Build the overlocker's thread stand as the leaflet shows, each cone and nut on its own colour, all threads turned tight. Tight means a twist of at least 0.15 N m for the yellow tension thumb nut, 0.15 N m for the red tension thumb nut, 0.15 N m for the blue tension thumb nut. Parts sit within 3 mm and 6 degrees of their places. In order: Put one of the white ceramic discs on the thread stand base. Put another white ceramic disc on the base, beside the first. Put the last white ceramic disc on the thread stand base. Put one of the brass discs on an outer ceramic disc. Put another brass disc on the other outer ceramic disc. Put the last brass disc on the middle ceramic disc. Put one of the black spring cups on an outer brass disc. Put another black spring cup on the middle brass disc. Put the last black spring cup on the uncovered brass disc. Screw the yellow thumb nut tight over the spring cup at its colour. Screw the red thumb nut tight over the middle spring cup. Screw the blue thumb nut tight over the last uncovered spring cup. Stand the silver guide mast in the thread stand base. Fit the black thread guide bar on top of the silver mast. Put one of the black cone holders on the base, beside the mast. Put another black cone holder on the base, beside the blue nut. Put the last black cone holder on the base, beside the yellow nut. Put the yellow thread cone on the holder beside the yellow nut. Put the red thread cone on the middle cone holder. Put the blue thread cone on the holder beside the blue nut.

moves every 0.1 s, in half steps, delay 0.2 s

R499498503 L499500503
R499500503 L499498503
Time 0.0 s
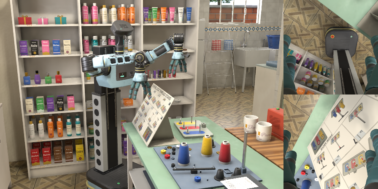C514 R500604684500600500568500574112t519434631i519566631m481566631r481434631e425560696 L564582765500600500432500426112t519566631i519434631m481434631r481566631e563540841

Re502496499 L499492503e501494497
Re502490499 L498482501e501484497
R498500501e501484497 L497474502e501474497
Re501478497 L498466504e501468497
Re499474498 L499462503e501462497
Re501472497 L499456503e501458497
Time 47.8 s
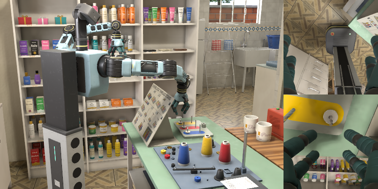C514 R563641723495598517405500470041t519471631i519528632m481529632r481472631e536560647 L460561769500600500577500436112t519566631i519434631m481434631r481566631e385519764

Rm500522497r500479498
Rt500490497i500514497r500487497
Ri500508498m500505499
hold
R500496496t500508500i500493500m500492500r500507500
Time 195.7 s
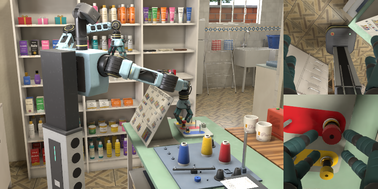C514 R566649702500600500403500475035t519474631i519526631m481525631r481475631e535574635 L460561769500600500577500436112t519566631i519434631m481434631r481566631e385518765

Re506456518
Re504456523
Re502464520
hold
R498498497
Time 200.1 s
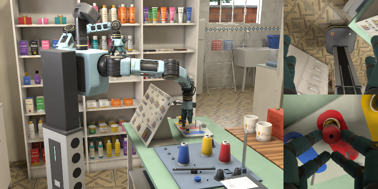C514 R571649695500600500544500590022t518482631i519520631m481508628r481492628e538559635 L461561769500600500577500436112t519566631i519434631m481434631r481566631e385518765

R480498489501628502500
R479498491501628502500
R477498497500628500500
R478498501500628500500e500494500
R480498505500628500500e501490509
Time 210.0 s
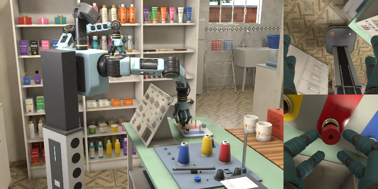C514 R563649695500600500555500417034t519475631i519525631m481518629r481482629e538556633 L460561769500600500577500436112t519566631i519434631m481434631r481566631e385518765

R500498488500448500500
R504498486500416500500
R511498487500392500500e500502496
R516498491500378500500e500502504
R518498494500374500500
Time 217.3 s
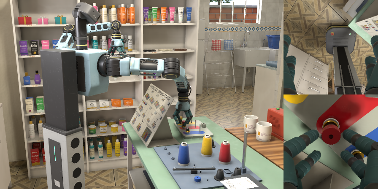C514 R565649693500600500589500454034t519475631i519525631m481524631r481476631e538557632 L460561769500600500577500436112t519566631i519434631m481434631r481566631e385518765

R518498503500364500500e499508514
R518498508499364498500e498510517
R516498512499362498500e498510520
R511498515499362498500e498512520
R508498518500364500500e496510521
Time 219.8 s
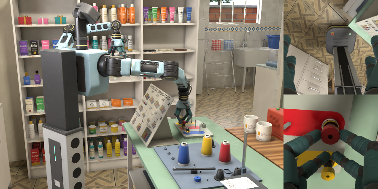C514 R566649702500600500402500480022t519481631i519519631m481509627r481492627e538561639 L460561769500600500577500436112t519566631i519434631m481434631r481566631e385518765

R517498493500618500500t500517494m500488494e499496510
R516498488500626500500e500494507
R514498485500628500500
R512498481499630498500
R507498480500630500500
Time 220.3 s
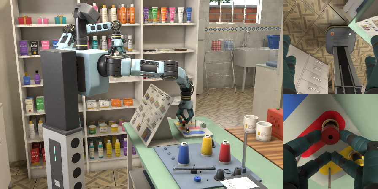C514 R570649701500600500421499561021t519481630i519518631m481506626r481495626e538561640 L460561770500600500577500436112t519566631i519434631m481434631r481566631e385518765

R504498479500630500500e501498490
R500498477500630500500e502492492
R496498477500630500500
R490498478500628500500
R488498479500628500500
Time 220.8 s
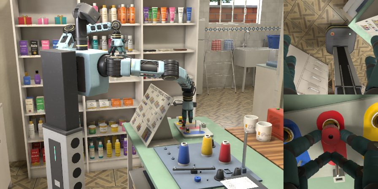C514 R572649697500600500512500599021t519482630i519519631m481506626r481495626e538560637 L460561769500600500577500436112t519566631i519434631m481434631r481566631e385518765

R484498484500628500500e501492490
R480498486500630500500e501492490
R478498490500630500500e500488493
R477498492501630502500e501496495
R480498498501614502500e500496496
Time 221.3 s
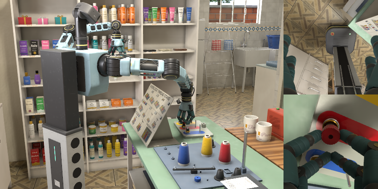C514 R569649693501600500586499550021t519482630i519518631m481506626r481495626e538558633 L460561769500600500577500436112t519566631i519434631m481434631r481566631e385518765

R483498498501592502500e500496500
R487498501500572500500
R488498503500564500500
R488498503500562500500
R489498504500560500500
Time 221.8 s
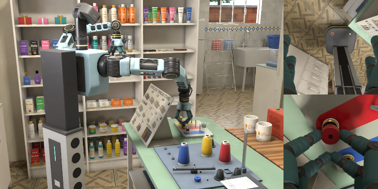C514 R565650693500600500594500465021t518482631i519518631m481506626r481495626e538556631 L460561769500600500577500436112t519566631i519434631m481434631r481566631e385518765

R491498505500560500500
R491498505500562500500
R491498505500562500500e500496512
R492498507500562500500e500494516
R493498504500548500500
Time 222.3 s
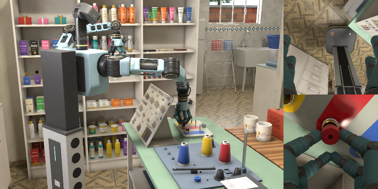C514 R563650694500600500567500426021t518481631i519518631m481506626r481495626e538557632 L460561769500600500577500436112t519566631i519434631m481434631r481566631e385518765

R495498503500528500500
hold
hold
Ri499473487
Rt501516494i499474488
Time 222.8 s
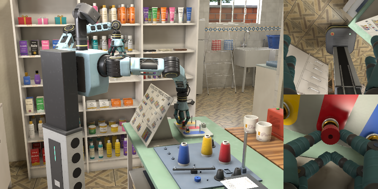C514 R563650695500600500546500411021t517482631i519518631m481506626r481495626e538556633 L460561769500600500577500436112t519566631i519434631m481434631r481566631e385518765

Rt501508498i499487496m500494498r500506498
Rt500499500i500501500m500501500r500499500
Rt500498500i500502500m500502500r500498500
Rt500496500i500504500m500504500r500496500
Rt501493500i500506500m500511502r500489502
Rm500513503r500486503
Rt501498500i500503499m500513503r500487503
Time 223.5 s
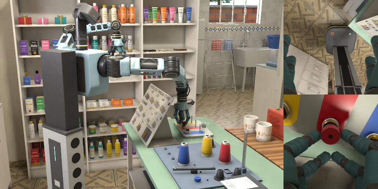C514 R563650695500600500545500411028t517478631i519522631m481509627r481491627e538556633 L460561769500600500577500436112t519566631i519434631m481434631r481566631e385518765

Rm500509502r500491502
hold
Rm500503501r500497501
Rm500502501r500498501
hold
hold
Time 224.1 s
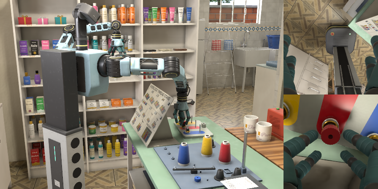C514 R563650695500600500545500411035t518474631i519526631m481525631r481476631e538556634 L460561769500600500577500436112t519566631i519434631m481434631r481566631e385518765

R500476496t500499500i500501500m500502500r500498500
R502456487500498500500
R512442461500494500500
R523440429500492500500
R534454402500490500500
R536470387500488500500
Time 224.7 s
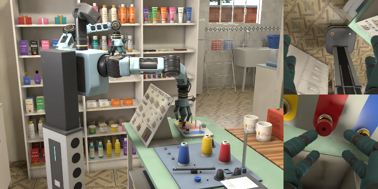C514 R564642691500600500547500412036t518474631i519526631m481526631r481474631e538553629 L460561770500600500577500436112t519566631i519434631m481434631r481566631e385518765

R530482376500486500500
R521486372498484501500
R512486373498482501500
R503486373498482501500
R498488372498482501500
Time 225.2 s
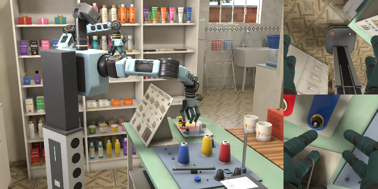C514 R571636665500600501556501417037t518474631i519526631m481527631r481473631e534553605 L461561769500600500577500436112t519566631i519434631m481434631r481566631e385518765

R495488371497482499500
R492488371497482499500
R489488370498482501500
R487488369498482501500
R486488372498480501500
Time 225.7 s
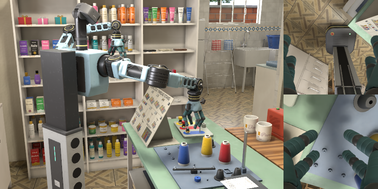C514 R571633636501600501567500426037t518474631i519526631m481527631r481473631e520559584 L461561769500600500577500436112t519566631i519434631m481434631r481566631e385518765

R483488371497480499500
R483488371497480499500e430514459
R483486371498482501500
R484488373498482501500
R483488371498482501500
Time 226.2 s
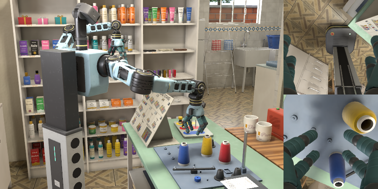C514 R568631606501600501578500437037t518474631i519526631m481527631r481473631e502562571 L460561769500600500577500436112t519566631i519434631m481434631r481566631e385518765

R483486371497482499500
R483486371497482499500e457502486
R484486373499484498500
R484488373500484500500
R483490374498486501500
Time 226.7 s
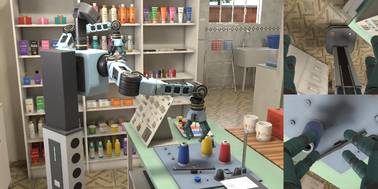C514 R564628580500600501585500448037t518474631i519526631m481527631r481473631e490562566 L460561769500600500577500436112t519566631i519434631m481434631r481566631e385518765

R483498374497486499500
R484510376497486499500
R486538388497488499500
R487568406497492499500
R492594435497496499500
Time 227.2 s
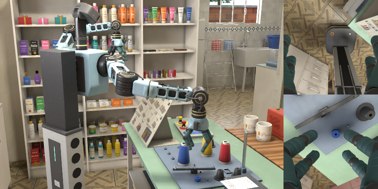C514 R561628549500600501591500459037t518474631i519526631m481527631r481473631e486562565 L460561769500600500577500436112t519566631i519434631m481434631r481566631e385518765

R496604461e531554521
R497590483e524552521
R497568495
R497536499
hold
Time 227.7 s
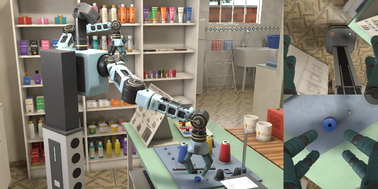C514 R559649537500600501592501462037t518474631i519526631m481527631r481473631e493571568 L461561769500600500577500436112t519566631i519434631m481434631r481566631e385518765

hold
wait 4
R498500501
hold
hold
R498498501
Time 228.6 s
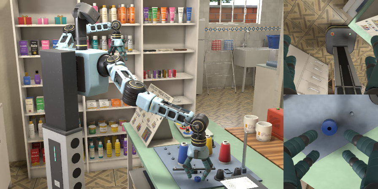C514 R559652537500600500592500462037t518474631i519526631m481527631r481473631e494573569 L461561769500600500577500436112t519566631i519434631m481434631r481566631e385518765

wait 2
R496510500
R494520501
R495526503
R497524502
R498520501
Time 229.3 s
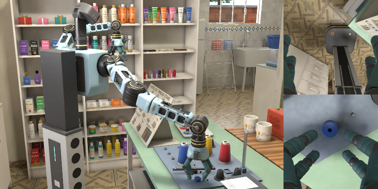C514 R559654537500600500592500462037t518474631i519526631m481527631r481473631e494574570 L460561769500600500577500436112t519566631i519434631m481434631r481566631e385518765

R497514499
hold
R497502499
hold
Rt500510500i500490500m500489500r500511500
